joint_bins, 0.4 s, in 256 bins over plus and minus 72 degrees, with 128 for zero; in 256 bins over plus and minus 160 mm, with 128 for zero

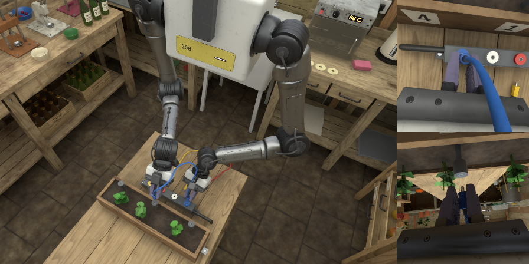R joints -4 -9 -28 100 -23 -64 21, 436 -2 172, 61 8 -79, -12 99 0, 14. L joints 2 25 -57 102 -18 -60 61, 355 97 91, 61 -7 -79, -12 -99 0, 14. Torso joints 593. Base. Camera 753 290 1085, -56 -25 -79, -45 89 4

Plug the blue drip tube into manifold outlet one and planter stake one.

130 128 129 126 128 128 128 0 129 127 128 127 129 129 128 0 128 128 128 128
